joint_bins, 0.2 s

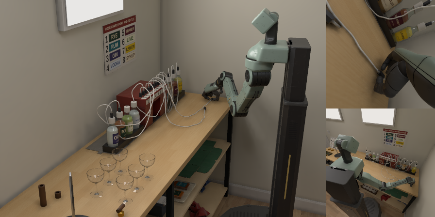R joints 71 37 78 19 -75 -64, 372 -680 4, -10 -43 -90, 97 -25 1, 12, tips 22 34 129, 23 79 130, 7 53 90, -13 49 80. Torso joints 516. Base. Camera 155 2368 1125, 17 -91 -37, -98 -19 0

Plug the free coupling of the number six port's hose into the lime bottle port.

128 128 126 128 130 127 27 128 128 128 128 128 128 128 128 128 128 128 128 128 128 128 128
